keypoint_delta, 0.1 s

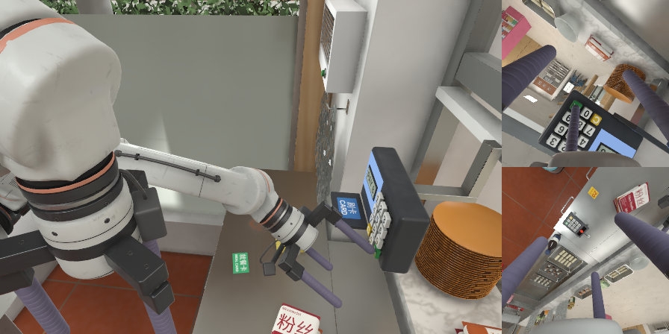R -133 304 179, 0 100 0, 13 0 99, 116. L 172 498 362, 76 57 -32, -22 68 70, 116. Camera 883, -1 57 82, 100 1 0

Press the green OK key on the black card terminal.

R503501500 L473497504497505503500499497
